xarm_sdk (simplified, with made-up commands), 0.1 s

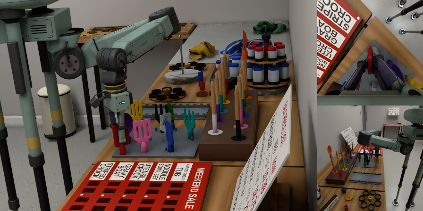R 437 -272 67, 0 0 -100, -55 83 0, 6. Base. Camera 757 -1766 655, -12 94 -31, 99 10 -8
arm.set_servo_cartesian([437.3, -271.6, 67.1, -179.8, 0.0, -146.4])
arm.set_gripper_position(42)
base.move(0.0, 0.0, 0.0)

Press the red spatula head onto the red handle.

arm.set_servo_cartesian([437.8, -271.1, 79.6, -179.8, 0.0, -146.1])
arm.set_gripper_position(0)
base.move(-0.1, 0.1, 0.0)
